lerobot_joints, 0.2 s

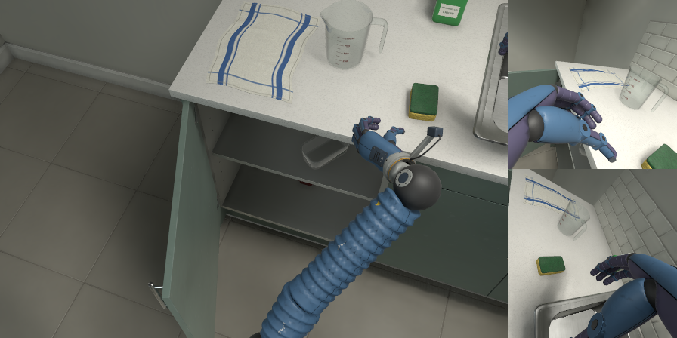R joints 137 43 -71 91 -98 101 -134, 776 -244 631, 0 0 -100, 100 0 0, 116, tips 15 -27 139, 23 111 142, 6 111 142, -11 111 137. L joints 98 26 -48 111 31 -92 119, 858 7 488, 56 -64 -52, -75 -66 0, 40, tips 15 -14 144, 23 -69 142, 6 -69 142, -10 -70 137. Torso joints 91. Camera 307 515 1449, 51 -17 -84, -40 -91 -6
{"right_j1.pos": 136.7, "right_j2.pos": 42.6, "right_j3.pos": -71.0, "right_j4.pos": 91.2, "right_j5.pos": -98.2, "right_j6.pos": 101.4, "right_j7.pos": -133.7, "right_grip.pos": 100, "right_thumb_x.pos": 15.0, "right_thumb_y.pos": -27.0, "right_thumb_z.pos": 138.7, "right_index_x.pos": 23.0, "right_index_y.pos": 110.7, "right_index_z.pos": 142.2, "right_middle_x.pos": 6.1, "right_middle_y.pos": 110.9, "right_middle_z.pos": 142.1, "right_ring_x.pos": -10.5, "right_ring_y.pos": 111.5, "right_ring_z.pos": 137.5, "left_j1.pos": 98.4, "left_j2.pos": 26.3, "left_j3.pos": -48.2, "left_j4.pos": 110.5, "left_j5.pos": 30.9, "left_j6.pos": -92.4, "left_j7.pos": 119.4, "left_grip.pos": 34, "left_thumb_x.pos": 14.8, "left_thumb_y.pos": -14.2, "left_thumb_z.pos": 144.3, "left_index_x.pos": 22.7, "left_index_y.pos": -69.3, "left_index_z.pos": 141.7, "left_middle_x.pos": 6.3, "left_middle_y.pos": -69.1, "left_middle_z.pos": 142.0, "left_ring_x.pos": -10.2, "left_ring_y.pos": -70.0, "left_ring_z.pos": 137.3, "t1.pos": 91.5}

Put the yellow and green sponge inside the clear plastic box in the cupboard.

{"right_j1.pos": 136.7, "right_j2.pos": 42.6, "right_j3.pos": -71.0, "right_j4.pos": 91.3, "right_j5.pos": -98.2, "right_j6.pos": 101.4, "right_j7.pos": -133.6, "right_grip.pos": 100, "right_thumb_x.pos": 15.0, "right_thumb_y.pos": -27.0, "right_thumb_z.pos": 138.7, "right_index_x.pos": 23.1, "right_index_y.pos": 110.7, "right_index_z.pos": 142.2, "right_middle_x.pos": 6.1, "right_middle_y.pos": 110.9, "right_middle_z.pos": 142.1, "right_ring_x.pos": -10.6, "right_ring_y.pos": 111.5, "right_ring_z.pos": 137.5, "left_j1.pos": 100.2, "left_j2.pos": 20.2, "left_j3.pos": -52.3, "left_j4.pos": 107.3, "left_j5.pos": 24.8, "left_j6.pos": -97.0, "left_j7.pos": 124.4, "left_grip.pos": 34, "left_thumb_x.pos": 14.8, "left_thumb_y.pos": -13.0, "left_thumb_z.pos": 144.0, "left_index_x.pos": 22.2, "left_index_y.pos": -68.6, "left_index_z.pos": 141.5, "left_middle_x.pos": 6.3, "left_middle_y.pos": -69.6, "left_middle_z.pos": 141.7, "left_ring_x.pos": -10.1, "left_ring_y.pos": -70.1, "left_ring_z.pos": 137.4, "t1.pos": 91.5}
